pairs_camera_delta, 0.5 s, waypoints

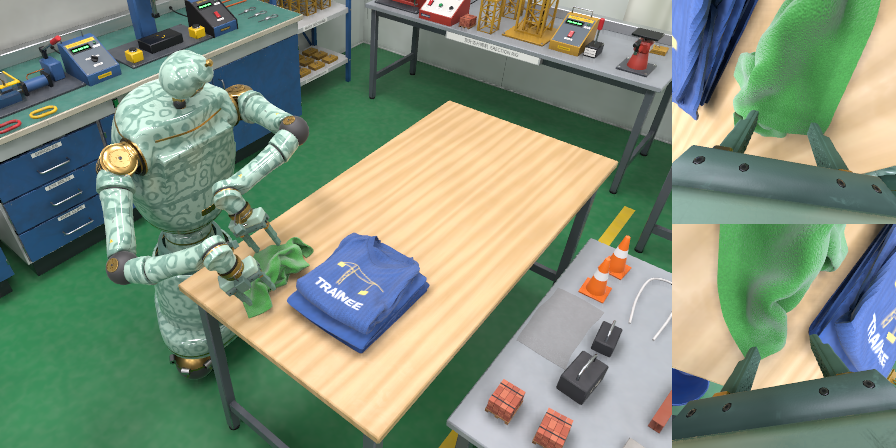R -213 195 1590, 47 58 67, 83 -55 -11, 70. L -213 64 1740, 49 71 51, -86 30 41, 69. Base. Camera 2033, -1 -76 -65

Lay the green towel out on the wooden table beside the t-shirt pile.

R: position x=+2 y=+18 z=+10 rotation rx=+1.3 ry=+1.5 rz=+0.6 | L: position x=+0 y=+16 z=+14 rotation rx=+0.0 ry=+0.4 rz=-0.7 | base forward=+0 left=+0 turn_left=+0.0
